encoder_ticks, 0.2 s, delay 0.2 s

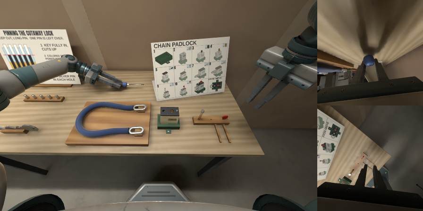R joints 132 67 -111 132 -67 93 -56, 410 -337 202, 0 0 -100, -87 -49 0, 22. L joints 81 49 -95 68 -31 66 -91, 700 241 43, 1 -85 -53, 100 1 -1, 33. Torso joints 637. Base. Head 0 50. Camera 133 0 517, 64 0 -77, 0 -100 0
3548,2810,780,3552,1285,3101,1406,22,2969,2601,966,2819,1700,2798,1015,33,637,0,0,2048,2048,2617

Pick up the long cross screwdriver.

3550,2810,781,3552,1286,3102,1406,22,3113,2636,928,2940,1664,2788,1164,23,636,0,0,2048,2048,2617
